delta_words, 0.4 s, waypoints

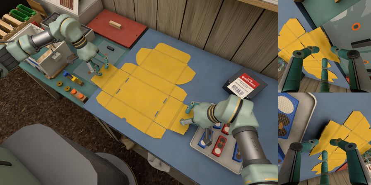R 166 677 234, -34 91 24, -76 -42 50, 36, tips 0 -27 147, 22 12 147, -21 12 147. L -220 677 489, 35 91 -23, -76 42 50, 36, tips 0 28 147, 22 -13 147, -22 -12 147. Base. Camera 1524, -5 88 47, 100 5 0

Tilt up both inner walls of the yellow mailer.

R left 11 down 1 near 55 tipnear 1 close 1t500504499i500500500m500500500 L left 10 down 1 near 59 tipaway 0 close 3t500495498i500500500m499500500 B499501500
